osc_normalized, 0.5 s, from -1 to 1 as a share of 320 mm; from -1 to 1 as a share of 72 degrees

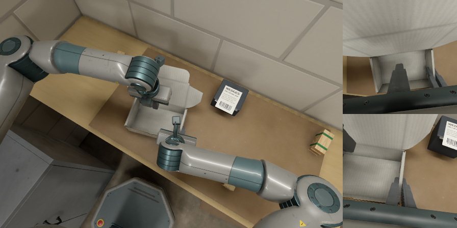R 551 -128 55, 53 5 -85, 10 -99 0, 8. L 586 -7 134, 11 2 -99, 11 -99 -1, 0. Base. Camera 354 -176 764, 33 15 -93, 37 -93 -1

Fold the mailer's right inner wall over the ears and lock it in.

[0.000, -0.002, 0.000, 0.002, 0.000, 0.000, 0.93, 0.050, -0.272, -0.071, -0.004, 0.045, 0.000, 1.00, 0.000, 0.000, 0.000]
